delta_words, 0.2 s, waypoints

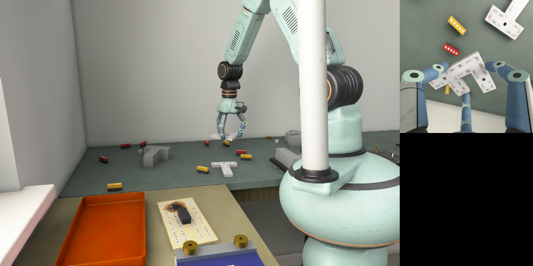R 115 294 1107, 0 100 0, -100 0 -3, 80, tips 0 -46 147, 41 24 146, -44 25 147. Base. Camera 381, 0 25 97, 100 0 0

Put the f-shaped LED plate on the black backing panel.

R right 54 away 5 cw 16 close 15t500509499i492495499m510492499 B500500500
